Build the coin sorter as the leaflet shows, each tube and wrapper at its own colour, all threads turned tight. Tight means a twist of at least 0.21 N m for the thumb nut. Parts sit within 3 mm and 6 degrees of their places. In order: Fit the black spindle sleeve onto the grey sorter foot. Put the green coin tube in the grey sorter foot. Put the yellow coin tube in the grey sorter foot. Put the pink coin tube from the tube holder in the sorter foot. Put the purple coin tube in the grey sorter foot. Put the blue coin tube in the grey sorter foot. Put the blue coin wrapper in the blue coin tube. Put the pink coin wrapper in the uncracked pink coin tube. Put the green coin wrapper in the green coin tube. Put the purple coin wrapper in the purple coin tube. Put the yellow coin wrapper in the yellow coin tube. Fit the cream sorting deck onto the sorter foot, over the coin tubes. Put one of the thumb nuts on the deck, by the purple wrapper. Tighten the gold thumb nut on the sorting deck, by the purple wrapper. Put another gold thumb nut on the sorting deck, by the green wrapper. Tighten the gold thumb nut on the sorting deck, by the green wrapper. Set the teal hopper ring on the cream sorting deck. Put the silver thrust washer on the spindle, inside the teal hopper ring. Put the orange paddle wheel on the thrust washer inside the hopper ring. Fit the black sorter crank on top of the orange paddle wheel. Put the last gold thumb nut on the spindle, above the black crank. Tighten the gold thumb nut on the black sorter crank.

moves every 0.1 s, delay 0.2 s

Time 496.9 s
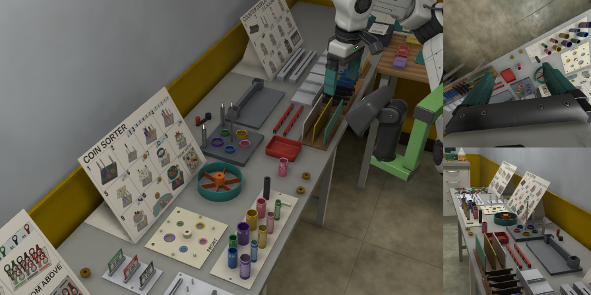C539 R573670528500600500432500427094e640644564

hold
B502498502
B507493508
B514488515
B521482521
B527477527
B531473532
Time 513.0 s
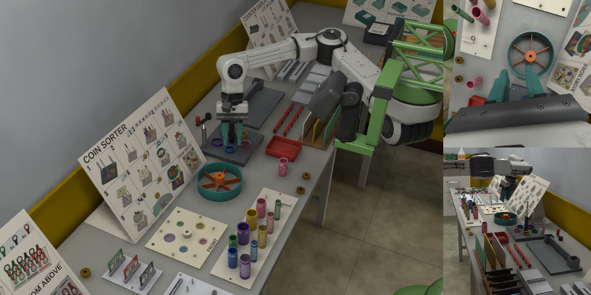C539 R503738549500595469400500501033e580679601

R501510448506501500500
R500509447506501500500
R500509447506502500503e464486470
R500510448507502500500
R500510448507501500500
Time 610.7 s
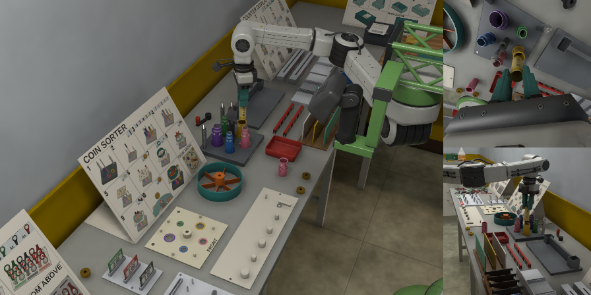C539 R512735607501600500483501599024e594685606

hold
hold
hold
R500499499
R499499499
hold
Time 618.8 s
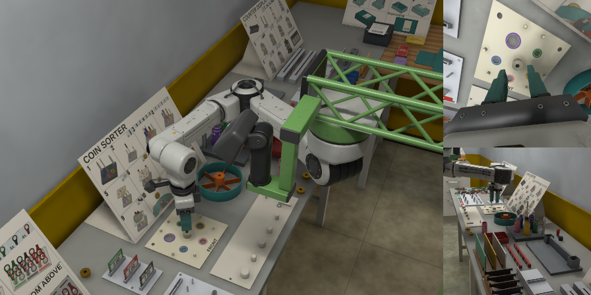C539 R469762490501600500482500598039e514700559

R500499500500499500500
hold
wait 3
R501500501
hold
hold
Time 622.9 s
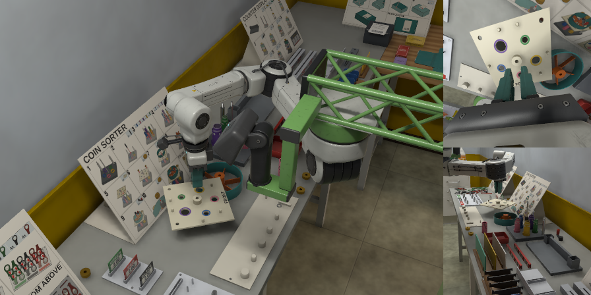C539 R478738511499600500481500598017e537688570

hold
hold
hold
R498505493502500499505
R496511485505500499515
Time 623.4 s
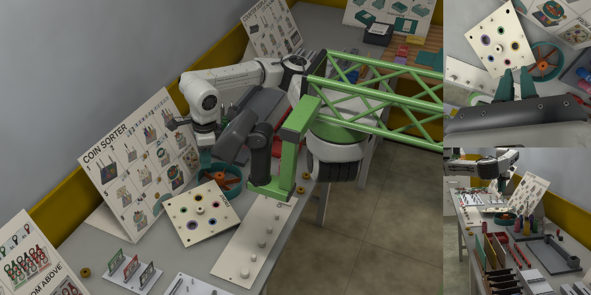C539 R483734523499600500481500598017e549687572

R493520474509500498500
R491528467511501496520
R491537469510500497500
R494540479507500498500
R497535489
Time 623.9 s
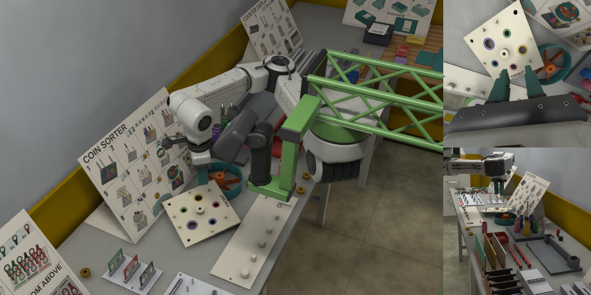C539 R480743513503599511481490598036e533685568

R499525495501500500500
R500513498
hold
hold
hold
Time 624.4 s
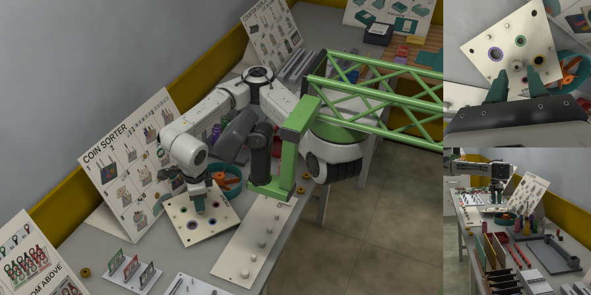C539 R478758507505598518481483597038e522692564

R501504501
R501510502
R501516503
R501519504
R501517503
R501512502
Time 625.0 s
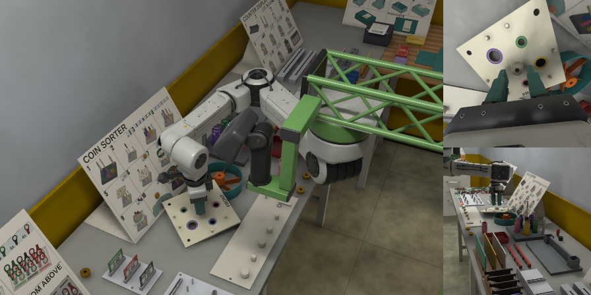C539 R479763508505598518481483597038e523694564

R501506501
hold
hold
R500499500500500500480
hold
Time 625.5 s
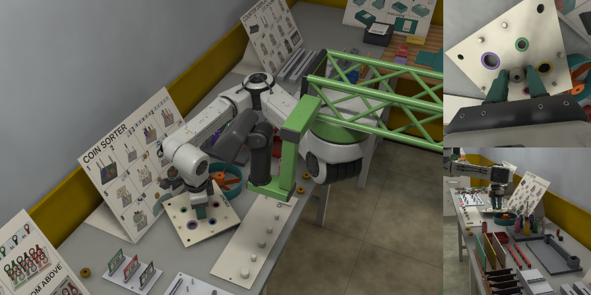C539 R479768509505598518481483597038e524697565

hold
R500500500
hold
hold
hold
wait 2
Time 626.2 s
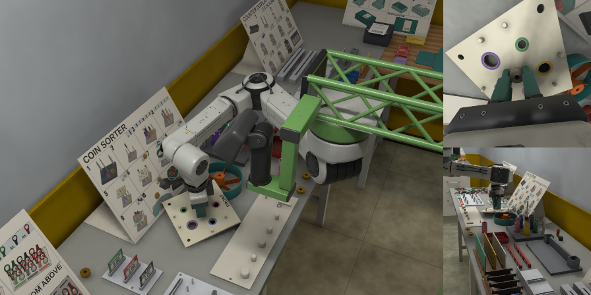C539 R479768509505598518481483597025e524697565

R500500500500500500490
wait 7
R499500499
hold
hold
hold
R500491500
R500481501e502493501
R502468505500502500500
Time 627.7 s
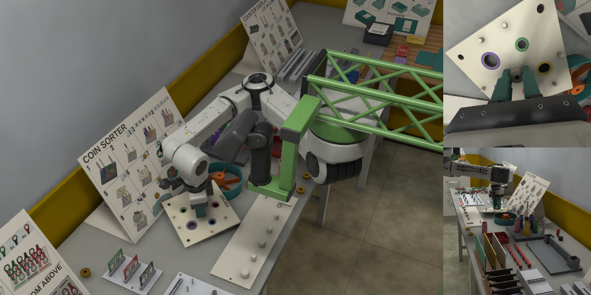C539 R479768509505598518481483597025e523697564

R505459510499504500500
R507456517499506500500
R510460524499508500500
R512466530498510501500
R514470535498512501500
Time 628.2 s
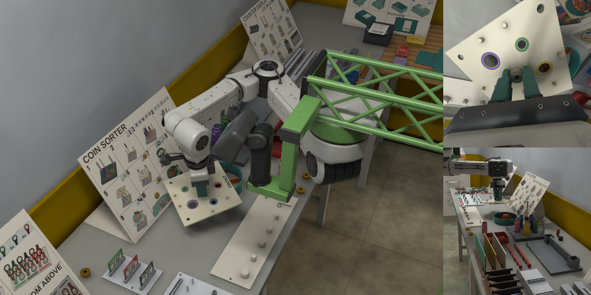C539 R481749514506598516488484598025e529688567

R515474540498514501500e546483509
R517477543497515501500e549477505
R517480546497516502500e550482503
R518483547498516502500
R518484547498516502500
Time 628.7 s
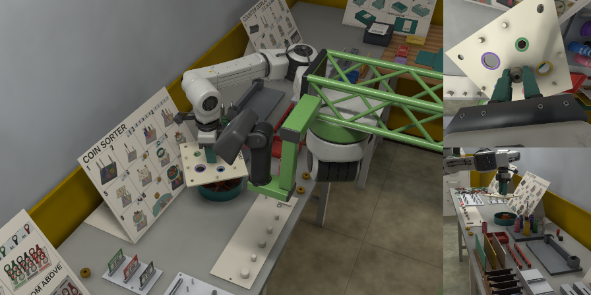C539 R489735535507599510513489599025e553678572

R518484547498516502500
R517484547498516502500
R517485547498516502500
R517486547499515502500
R517487546499515503500
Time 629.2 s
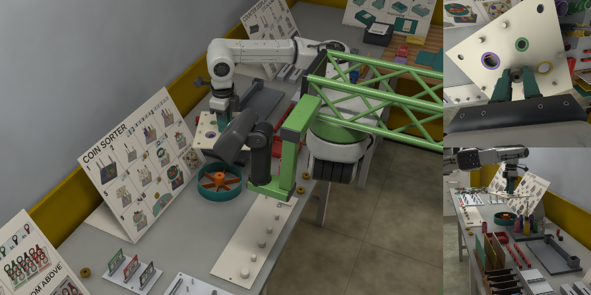C539 R499726561505600503542495591025e575675571

R516490545499515503500
R515495541499514502500
R511502530500510502500
R507506518500506501500
R503505509500503500500
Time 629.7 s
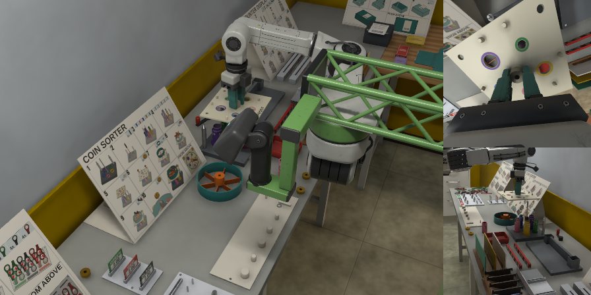C539 R507722584501600500565500576025e586675569

hold
hold
hold
hold
R498499505
R495500511
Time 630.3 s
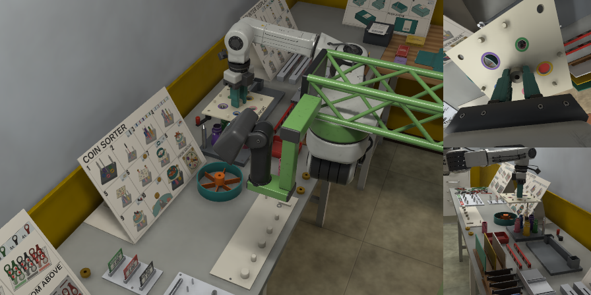C539 R508724588500600500568500574025e588676569

R491501518
R488501522
R490502520
R494503513
R497502506
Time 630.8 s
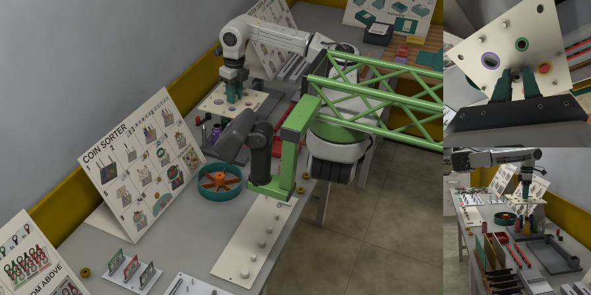C539 R504725596501600499568500574025e583677570

hold
R500499500
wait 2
R500501500
R500503500500501501500
R500504500
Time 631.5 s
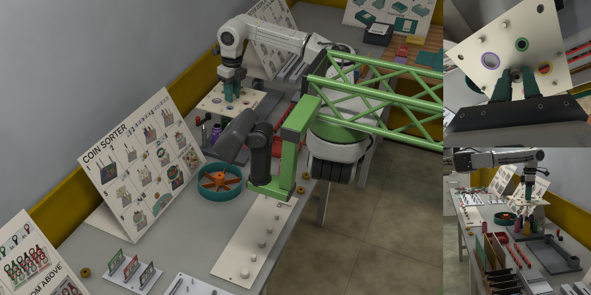C539 R503726598500600500568500574025e580677571

R500504500
R500504499
R500504499
R500504500
R500504500
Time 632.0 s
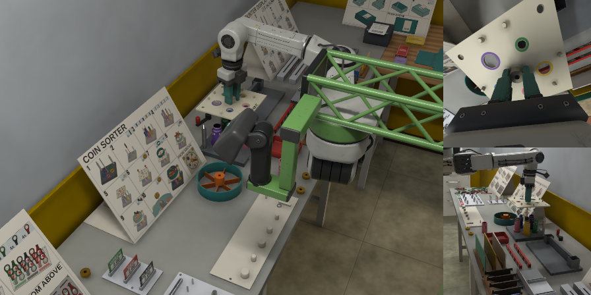C539 R503728598500600500568500573025e581679571

R500504500
R501504500
R501504500
R500504500
hold
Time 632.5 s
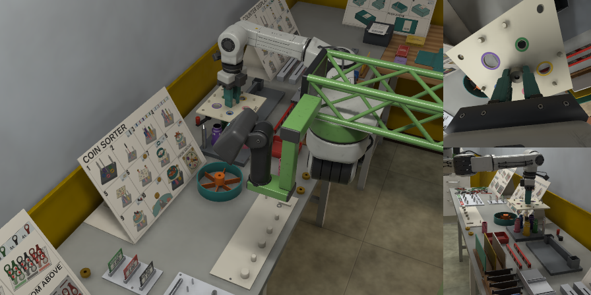C539 R503731598500600500568500573025e581680571

hold
hold
R500504500
R500509500
R500516499
R501521500
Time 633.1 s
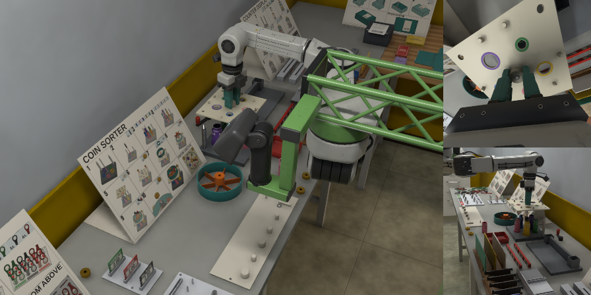C539 R503733598500600500568500573025e581681572

R501519500
R500512500500499500500
R500505500
hold
hold
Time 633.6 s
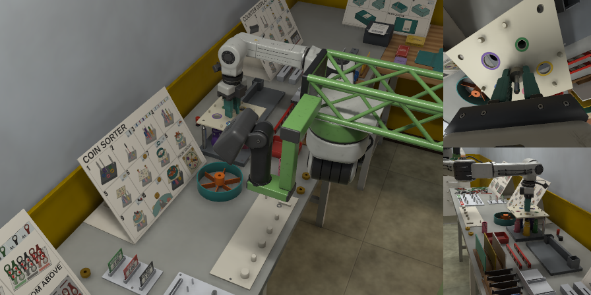C539 R503742598500600500568500573025e581686572

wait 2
R500500499
R500502499
R500503500
R500504500
R500504500
R500504500
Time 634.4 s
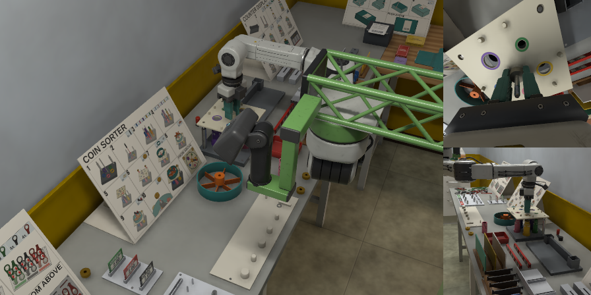C539 R503743598500600500568500574025e581687572

R500504500
R500504500
R500504499
R500504499
R501503500
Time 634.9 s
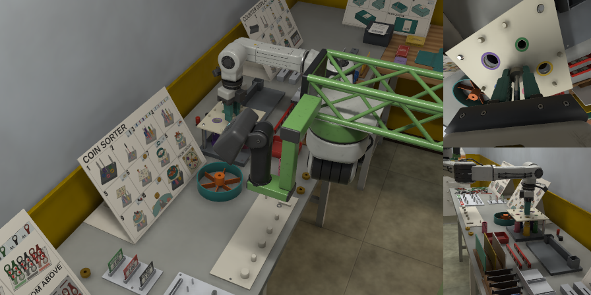C539 R503746598500600500568500574025e581688572

R501503500e501506500
R500503500
R500501500
hold
hold
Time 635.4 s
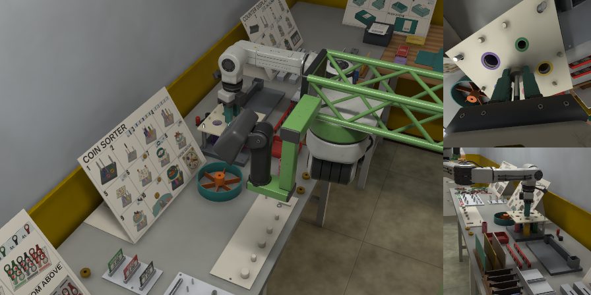C539 R503748598500600500568500574025e582690572

R500500500500500500512
hold
hold
hold
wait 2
R500494500
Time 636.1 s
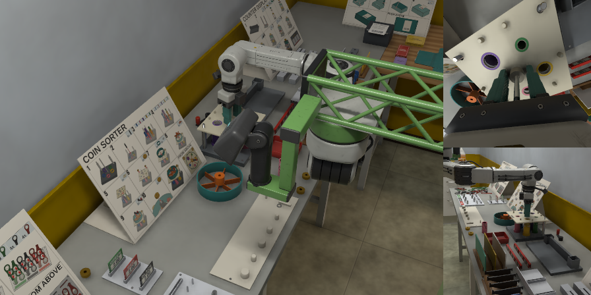C539 R503748598500600500568500574036e581690572

R500485499
R500473499
R501461500
R496456494500499500500
R488459483501498500500
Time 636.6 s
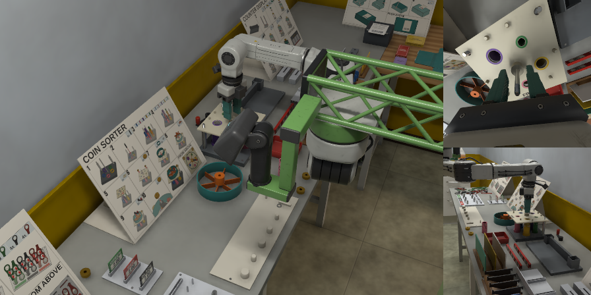C539 R503740598500600500568500574036e581687572

R480472472501496501500
R474487463501494501500
R470498457501493501500
R469505456501492502500
R469506455500492502500
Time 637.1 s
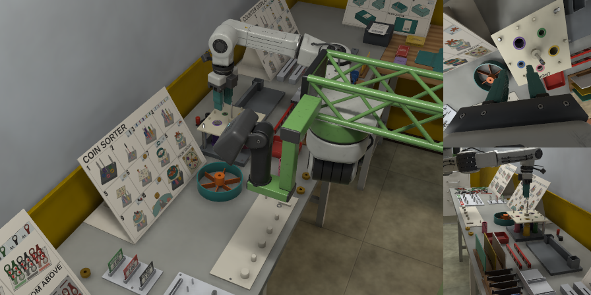C539 R494725585499600502562499578036e577677572

R468507455500493502500
R468507455501493501500
R469507455501493501500
R468507455501493502500e463505498
R468507455501493502500
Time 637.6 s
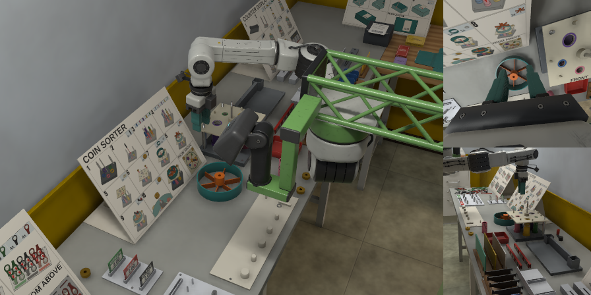C539 R477729561496600503551499586036e562677572

R468507454500493502500
R469507454500492502500
R469507455501492502500
R469506455501493502500
R468506455500493503500
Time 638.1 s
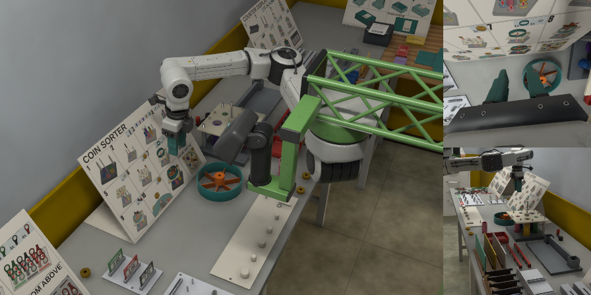C539 R461733539492600504540500592036e541679570

R468507455500493503500
R468507455500493502500
R468506454500493502500
R468506455501493502500
R469507455501492502500
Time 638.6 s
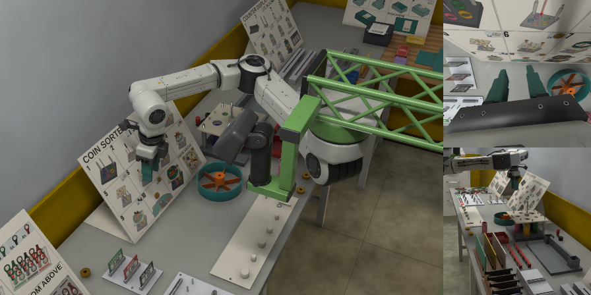C539 R444737515488599503527500596036e518680560

R469507455500492503500
R468506454500493503500
R468506454500493502503
R469507454500493502500
R469507455500493503500
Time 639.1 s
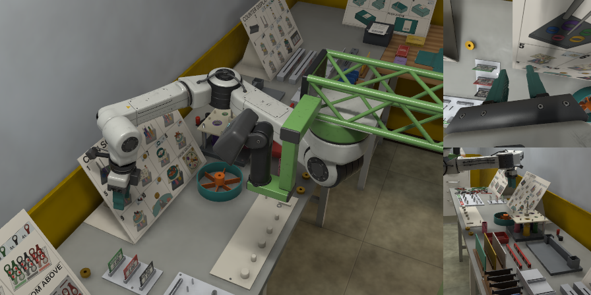C539 R425741488484599502512500599036e497682544

R469508456500493503500
R471513459500493502500
R474521463500494502500
R480531471500495502500
R486539480500497502500
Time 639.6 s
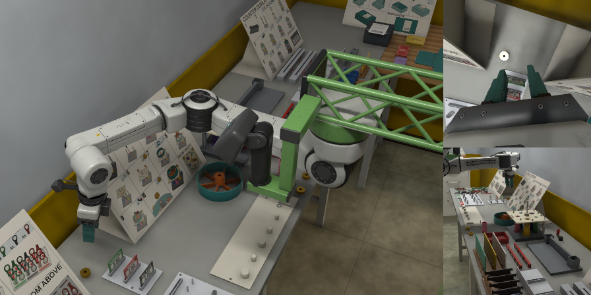C539 R408747464481598500499500600039e481686522

R491539489500498502500
R496531495
R499519499
hold
R500501501
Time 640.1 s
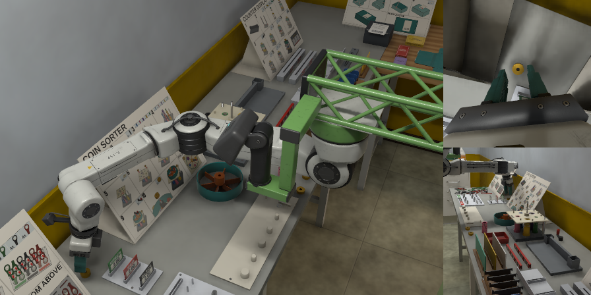C539 R403764456479598500495499600039e476696511

hold
hold
hold
R501504500
R501510500
R501516500
